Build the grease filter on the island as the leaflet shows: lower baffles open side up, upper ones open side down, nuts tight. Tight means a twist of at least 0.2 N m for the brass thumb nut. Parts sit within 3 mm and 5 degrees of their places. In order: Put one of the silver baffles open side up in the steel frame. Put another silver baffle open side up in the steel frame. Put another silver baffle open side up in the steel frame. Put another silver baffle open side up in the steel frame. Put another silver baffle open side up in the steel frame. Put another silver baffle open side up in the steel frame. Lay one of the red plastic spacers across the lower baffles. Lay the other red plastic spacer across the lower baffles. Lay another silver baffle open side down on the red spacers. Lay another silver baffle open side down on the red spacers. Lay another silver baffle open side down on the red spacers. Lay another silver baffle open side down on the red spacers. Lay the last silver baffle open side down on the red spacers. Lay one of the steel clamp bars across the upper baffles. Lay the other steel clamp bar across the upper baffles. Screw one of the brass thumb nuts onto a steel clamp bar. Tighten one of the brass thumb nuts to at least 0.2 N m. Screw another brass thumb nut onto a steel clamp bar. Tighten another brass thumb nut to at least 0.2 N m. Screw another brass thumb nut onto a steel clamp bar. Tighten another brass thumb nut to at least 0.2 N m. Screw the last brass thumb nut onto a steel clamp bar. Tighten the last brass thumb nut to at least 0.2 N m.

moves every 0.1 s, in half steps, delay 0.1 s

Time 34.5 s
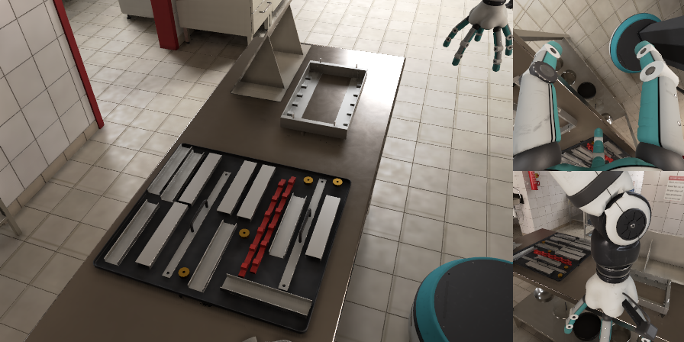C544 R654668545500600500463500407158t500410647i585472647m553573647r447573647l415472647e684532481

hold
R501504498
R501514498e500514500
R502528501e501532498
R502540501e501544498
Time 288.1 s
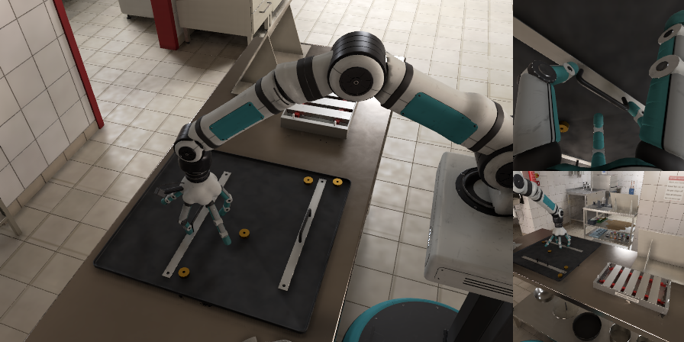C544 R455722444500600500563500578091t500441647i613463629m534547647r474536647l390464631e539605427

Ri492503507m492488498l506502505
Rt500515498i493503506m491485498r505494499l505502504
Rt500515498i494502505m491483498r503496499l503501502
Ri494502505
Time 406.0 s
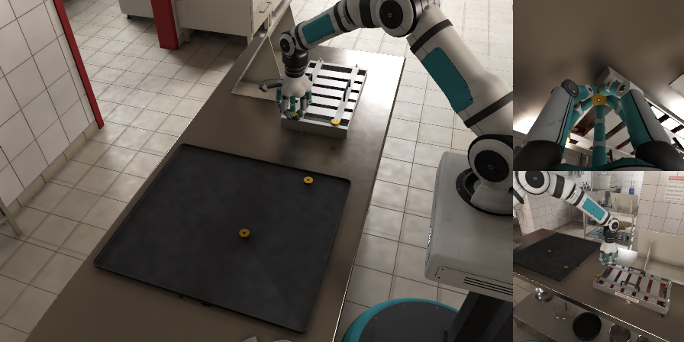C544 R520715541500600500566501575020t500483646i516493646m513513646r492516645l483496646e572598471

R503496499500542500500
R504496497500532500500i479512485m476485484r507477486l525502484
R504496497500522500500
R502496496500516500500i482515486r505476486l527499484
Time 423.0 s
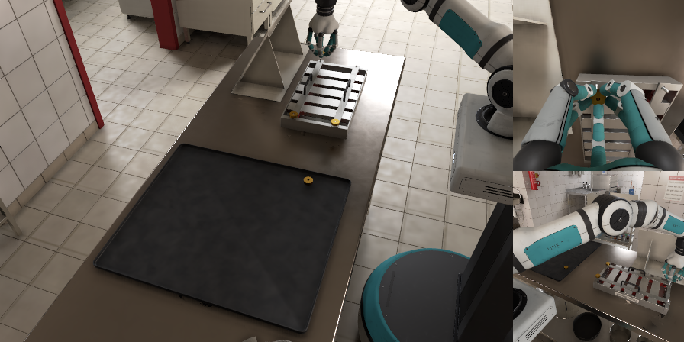C544 R552708625500600500530500405021t500482646i517494646m511515646r489515646l482494646e603619541

R498506499
R501508498
R501508498
R501508498i494501496r508489493
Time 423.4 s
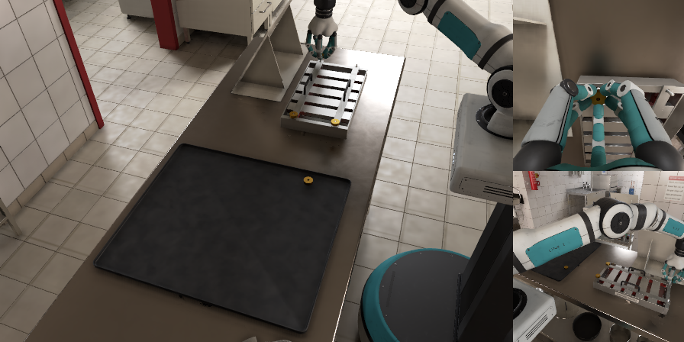C544 R552710625500600500530500405021t500482646i517494646m511515646r489515646l482494646e603621541

R502508496
R502510496
R502506496
R502502496
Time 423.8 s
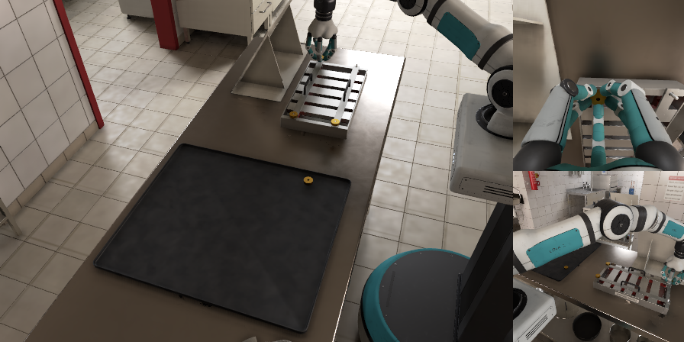C544 R552713626500600500530500405021t500482646i517494645m511515646r489515646l482494646e603622542

hold
Rt500506497i493501497m489494494r508488492l511509493
Rt500507496i491502496m488493493r509487491l512510492
Rt500508495i490502495m488491492r510486490l513510491
R500496496500504500500t500508496r510486491l513510492
R500496496500540500500i490502495r510487491l512510493
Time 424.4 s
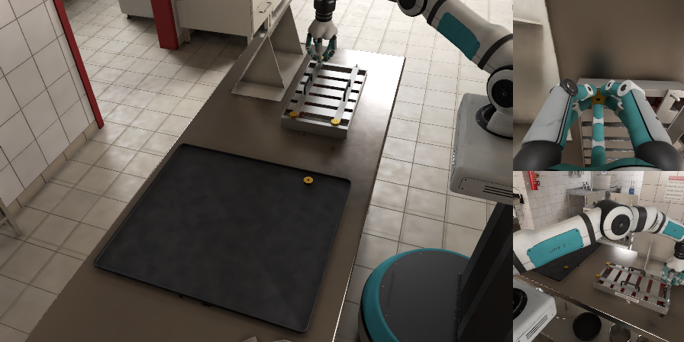C544 R552713626500600500529500404021t500482645i517494645m511514646r489515645l482494646e603622542

R502496496500580500500
R502496496500602500500m487492493l513510492
R502496496500606500500r508487492
R500496496500606500500
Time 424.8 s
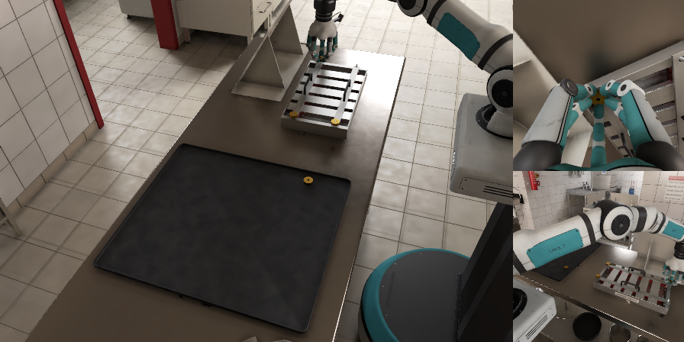C544 R552713626500600500463500407021t500482645i517494645m512514646r490515646l482494646e603622542

R500498496500606500500
R500498496500606500500m486493492r509486491l513509492
R502496496500606500500
R502498496500606500500
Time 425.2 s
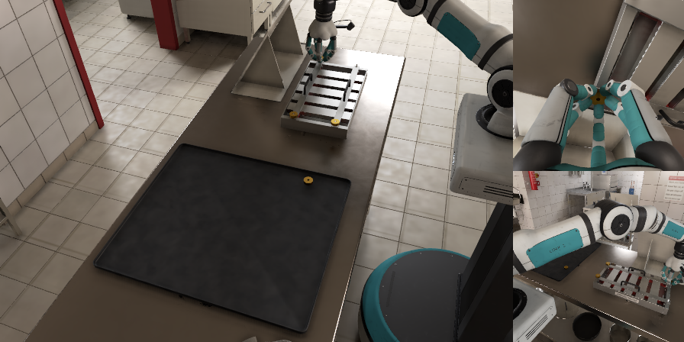C544 R552713625500600500408500461021t500482645i517494645m511514646r489515646l482494646e603621542

R501498498500608500500r508487492
R501496498500606500500
R501496498500606500500
R501498498500606500500
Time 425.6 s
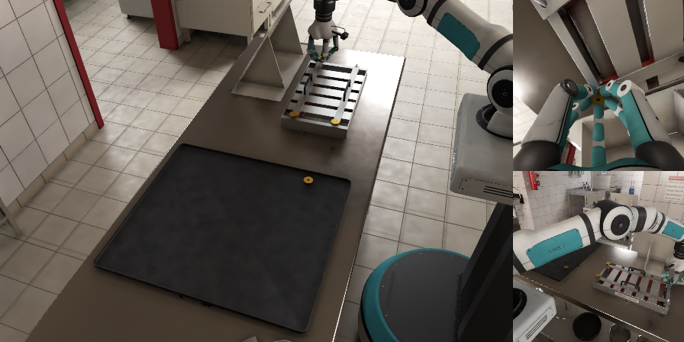C544 R552713625500600500408500538021t500482645i517494645m511515646r489515646l482494646e603622542

R501498498500606500500
R501498498500606500500
R502498496500606500500i491503496l513508492
R502498496502606501500
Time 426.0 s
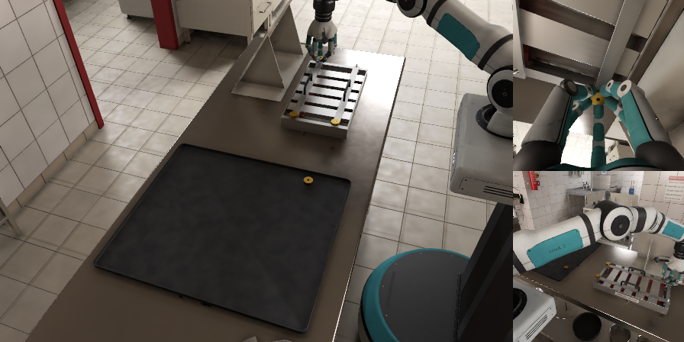C544 R551713625500600500453500588021t500482645i517494645m511515646r489515646l482494646e603622542

R504498497502606501500
R504498497500608500500
R504498497500608500500l514509491
R504498497500606500500
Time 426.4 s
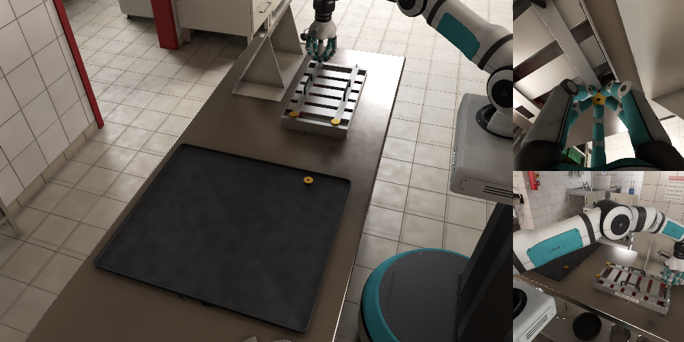C544 R551713625500600500540500592021t500482645i517495646m511515646r489515646l482494646e603622541

R504498497500606500500i490502495r509486491l513509492
R504498497499604502500
R505498496500582500500
R503498495500556500500
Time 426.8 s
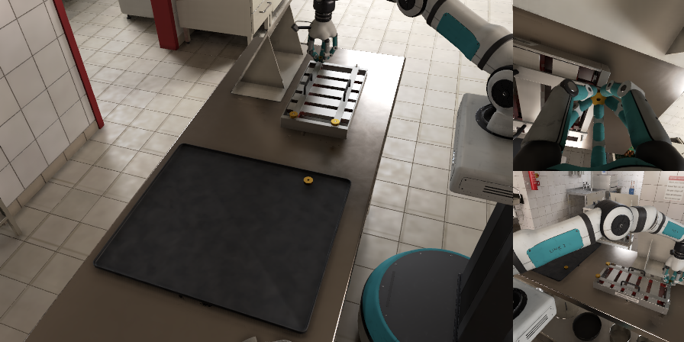C544 R551713626500600500590500543021t500482645i517495646m511515646r489515646l482494646e603622542

R503498495500540500500
R505498496500534500500
R503498495500534500500
R503498495500536500500l512509493
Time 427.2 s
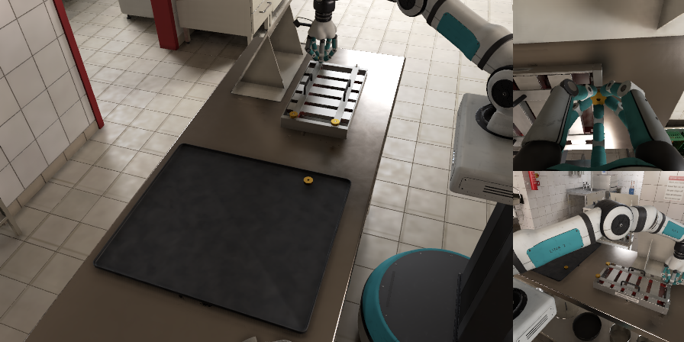C544 R551713626500600500599500516021t500482645i517495646m511515646r489515646l482494646e603622542

R503498495500550500500
R503498495500578500500
R503498495500586500500t500504498i494501497m493495496r505492495l507505496
R503498495500564500500t500501500i499500500m499500500r501499500l501500500
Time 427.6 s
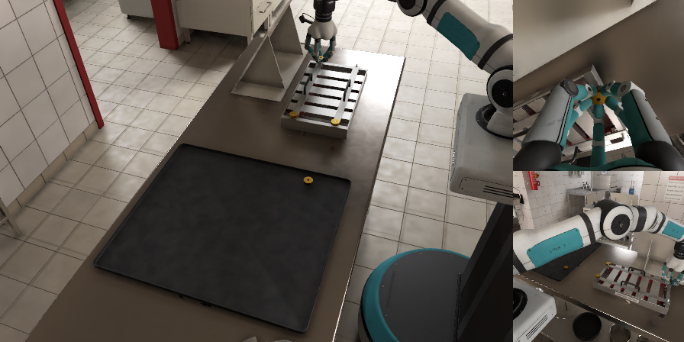C544 R551713626500600501594500466021t500482645i517495646m511515646r489515646l482494646e603621542

R503498495498544499500t500499500i501500500m500501500r500501500l499500500
R503498495498536499500m500501500r499501500
R502500496500536500500t500499499i501500499m500501499l499500499
R502498496500534500500m500501499r499501499
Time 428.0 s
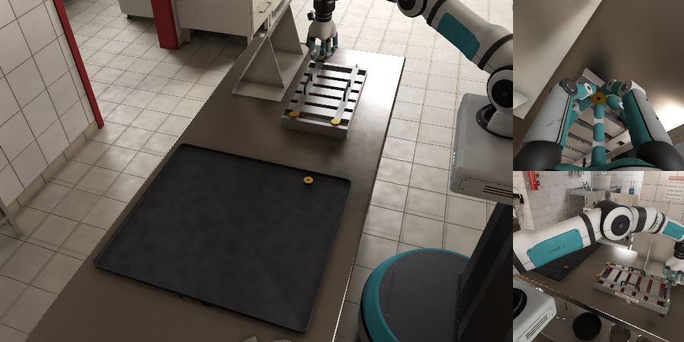C544 R551713625500600500580500439025t500480646i519494646m513516646r489517646l481494646e603622542

R502498496500522500500t500499500i502500500m500502500r498502500l498500500
R502498496500470500500t500499499m500502500
R502498496500420500500
R501496498500398500500
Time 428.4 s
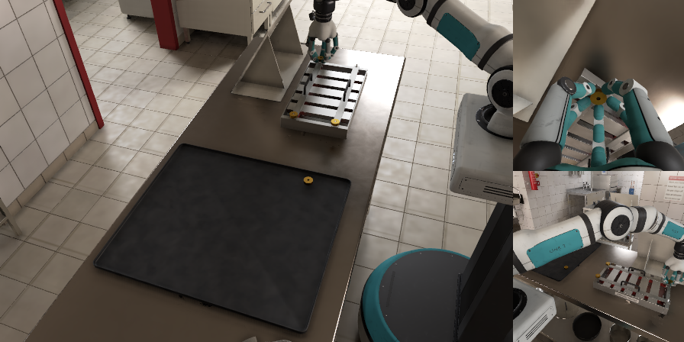C544 R552713625500600500589500455028t500478645i521494646m513518646r487518646l479494646e603622542

R501496498500394500500
R501498498500392500500t500500501
R502498496500392500500l499499500
R502498496500394500500i501499500m501501500
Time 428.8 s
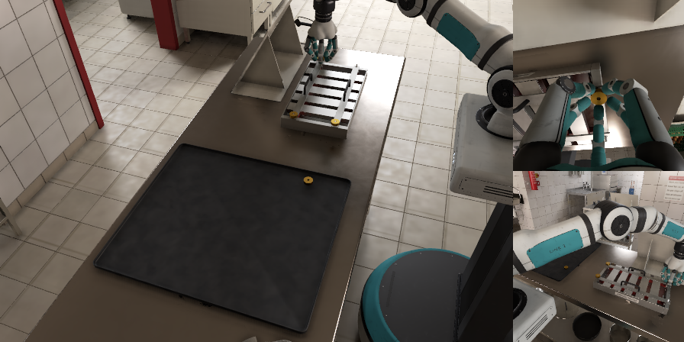C544 R552713625501600500597499523029t500478645i521494646m513518646r487518646l479494646e603622542

R501496498499394502500t500499500l499499500
R501496498499394502500t500499500i501499500
R501498498500394500500t500499501m500501501r499501501l499500501
R502498496500394500500t500499501
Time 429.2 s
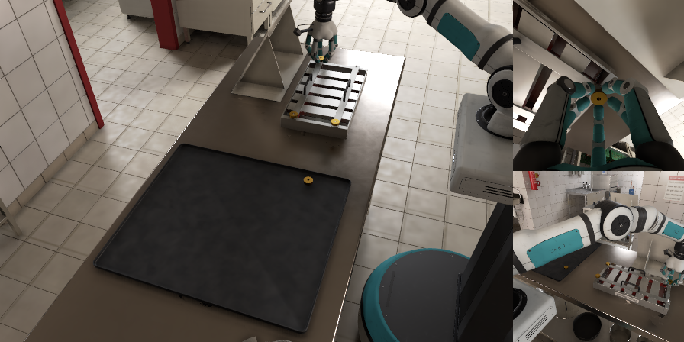C544 R552713625500600500552500586030t500477646i522493646m514519646r487518646l478493646e603622542

R502498496500394500500
R501496498500394500500
R501496498500392500500
R502498496500392500500
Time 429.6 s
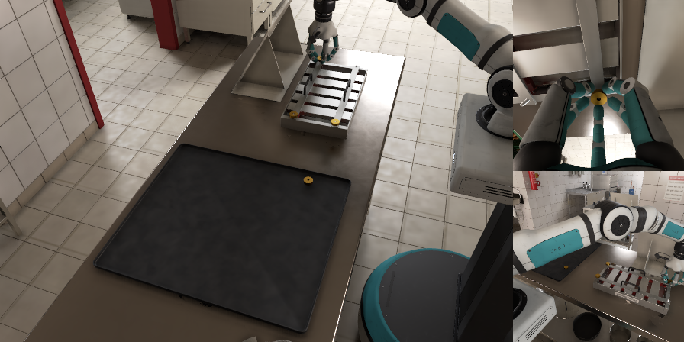C544 R551713625500600500466500594031t500477647i522493646m514520647r486519647l477493647e603622542

R502498496500394500500
R501496498500394500500
R501496498500394500500
R502498496500394500500
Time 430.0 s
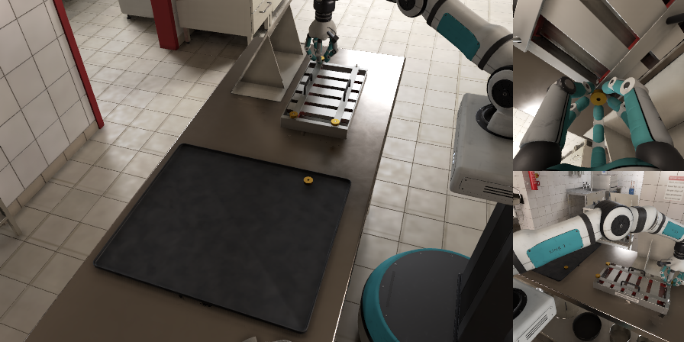C544 R552713625500600500409500541031t500477647i522493646m514520647r486519647l477493647e603622542

R502498496500394500500
R501498498500394500500
R501498498500394500500
R502498496502394501500
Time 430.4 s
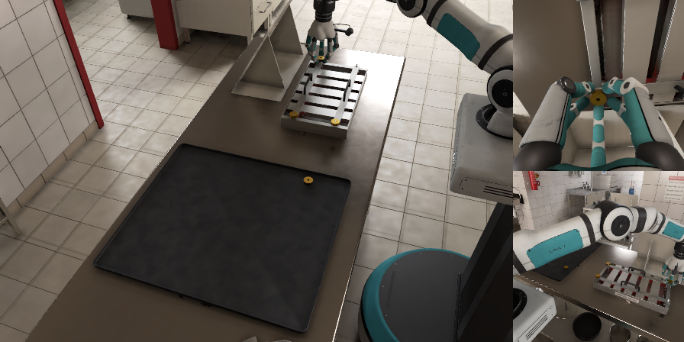C544 R552713625500600500407500464031t500477647i522493646m514520647r486519647l477493647e603622542

R502496496502394501500
R502496496500392500500
R501498498500392500500
R501498498500394500500t500501500m499499500r501499500l501500500
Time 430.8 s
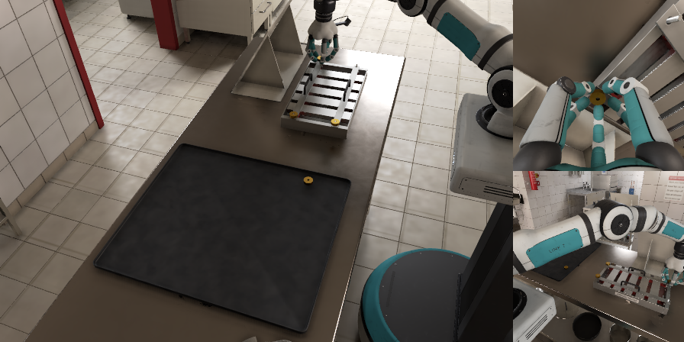C544 R552713625500600500452500412031t500477647i522493646m514520647r486519647l477493647e603622542

R501496498500394500500t500504500i496501500m497496500r503496500l505502500
R502496496500396500500t500505500m497495500r503495500
R502498496500426500500t500505500i496501500m497495500r503495500l505502500
R502498496500468500500t500500499i496502501m498496500l501500500
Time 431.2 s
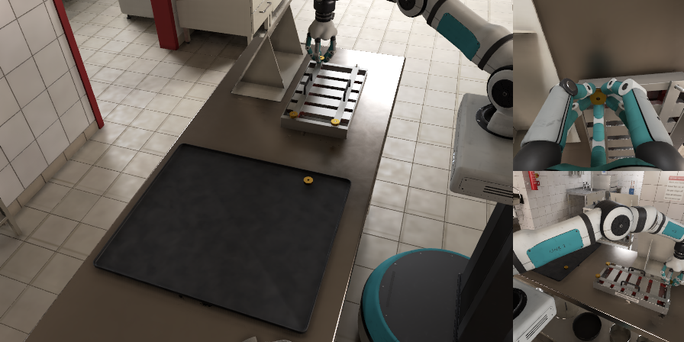C544 R552713625500600500525500403024t500480647i519494646m512516647r488516647l480493647e603622542

R502498496500492500500t500503498i497501498m497496497r503496497l506502497
Rt500507496i491503495m494491494r506492494l511505494
R501498498502502501500t500509496i490503494r507492494l512506493
R501496498502532501500i491502495
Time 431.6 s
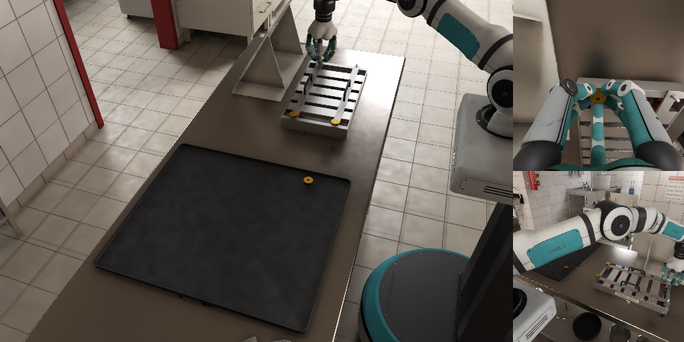C544 R552713625500600500532500405021t500480646i518494646m511515646r489514646l482493647e603622542

R502496496500574500500
R502496496500600500500i491502495m493492494
R502496496500606500500t500508496i489503494m492491493r506491494l512505493
R502496496500606500500t500510495i487504493m490489492r507489493l515505492
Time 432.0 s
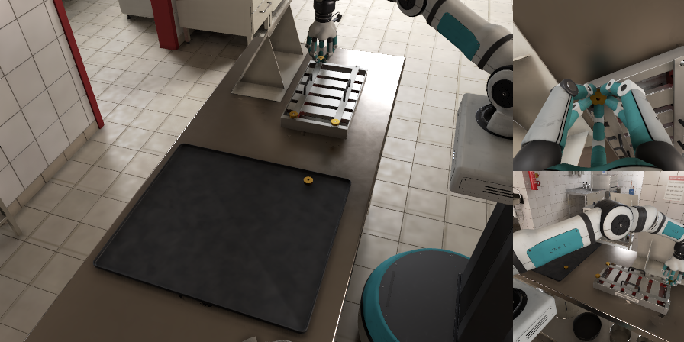C544 R551713625500600500478500403021t500481646i518494646m511515646r490514646l482494647e603622542

R502496496500606500500m490488492r507488492
R502496496500608500500
R502496496500608500500l515506491
R502496496500606500500t500510495
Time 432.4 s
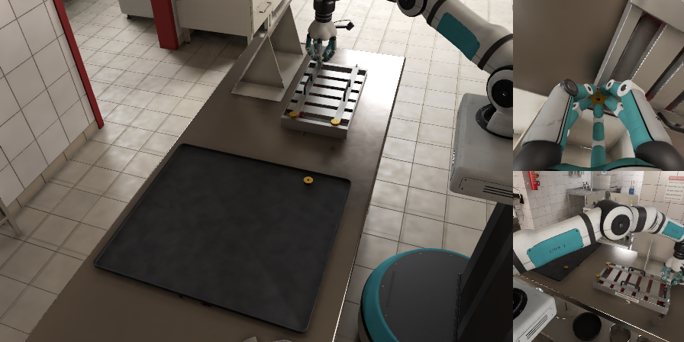C544 R551714625500600500410500457021t500481646i517494646m511515646r490514646l482494646e603622542

R502496496500606500500
R502496496500606500500
R502496496500606500500
R502496496500608500500
